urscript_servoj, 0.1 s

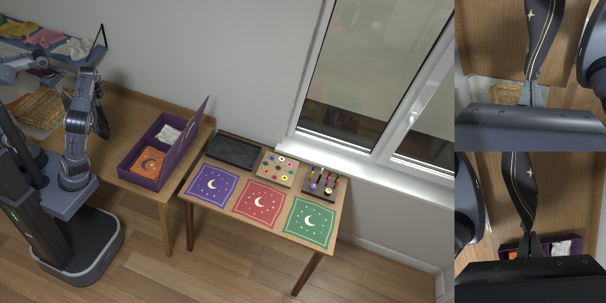R joints -58 1 -29 95 -14 81 -62, 372 -125 396, 16 14 -98, 99 1 17, 2. L joints -25 4 11 95 -23 85 -52, 370 119 392, 17 0 -99, -99 -2 -17, 2. Torso joints 486. Base. Camera -639 -1207 1564, 64 21 -74, 39 -92 7
servoj([-1.0195, 0.0237, -0.5078, 1.6659, -0.2506, 1.4140, -1.0739]) # right
rq_move(251) # right
servoj([-0.4430, 0.0713, 0.1837, 1.6590, -0.3932, 1.4838, -0.9076]) # left
rq_move(251) # left
set_torso([0.486])
set_base([0.000, 0.000, 0.0000])

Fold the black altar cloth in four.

servoj([-1.0029, 0.0244, -0.4911, 1.6664, -0.2506, 1.4138, -1.0742]) # right
rq_move(255) # right
servoj([-0.4472, 0.0723, 0.1802, 1.6587, -0.3932, 1.4828, -0.9076]) # left
rq_move(255) # left
set_torso([0.484])
